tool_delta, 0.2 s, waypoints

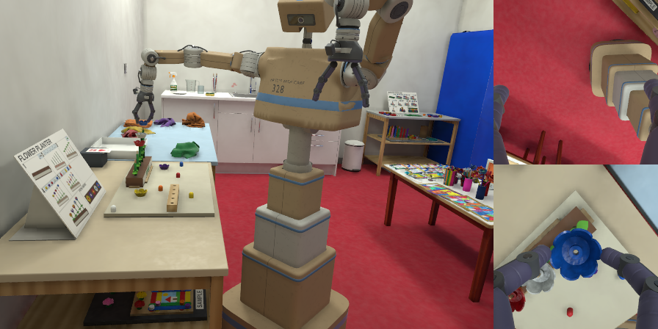R -491 312 1807, -15 98 12, 60 0 80, 47, tips 0 -32 146, 0 31 147. L 255 87 1006, 0 100 0, -74 0 67, 126, tips 0 75 146, 0 -74 147. Base. Camera 562, 1 27 96, 100 -5 0

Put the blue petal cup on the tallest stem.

R501500502500501501498t500501500i500499500 L499500500 B500500500
